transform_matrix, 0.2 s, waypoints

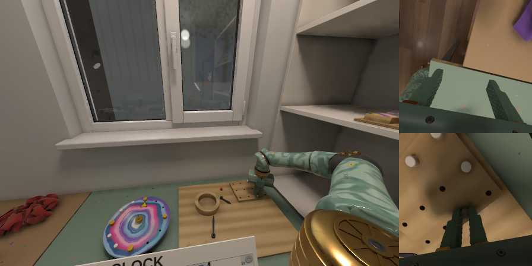R 292 -673 39, 0 -1 -100, -93 -36 0, 12. L 585 305 182, 0 0 -100, 78 -63 -1, 70. Base. Camera 162 -70 572, 62 -70 -35, -75 -66 0
right matrix: 0.360 -0.933 0.001 0.292 -0.933 -0.360 -0.008 -0.673 0.008 0.002 -1.000 0.039; gripper: 0.012
left matrix: 0.629 0.778 -0.004 0.585 0.778 -0.629 0.004 0.305 0.001 -0.006 -1.000 0.182; gripper: 0.070
base: 0.000 0.000 0.000

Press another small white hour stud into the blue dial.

right matrix: 0.360 -0.933 0.002 0.292 -0.933 -0.360 -0.009 -0.673 0.009 0.001 -1.000 0.050; gripper: 0.007
